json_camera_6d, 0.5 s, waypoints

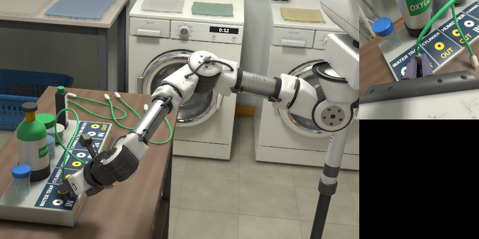R -288 167 1446, -69 30 66, 55 -37 75, 14. Base. Camera 1735, 5 -89 -46
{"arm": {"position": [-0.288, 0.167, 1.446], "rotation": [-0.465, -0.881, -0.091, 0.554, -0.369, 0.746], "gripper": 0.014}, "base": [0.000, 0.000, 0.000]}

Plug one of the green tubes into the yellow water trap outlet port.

{"arm": {"position": [-0.288, 0.175, 1.450], "rotation": [-0.487, -0.870, -0.074, 0.553, -0.373, 0.745], "gripper": 0.000}, "base": [0.000, 0.000, 0.000]}
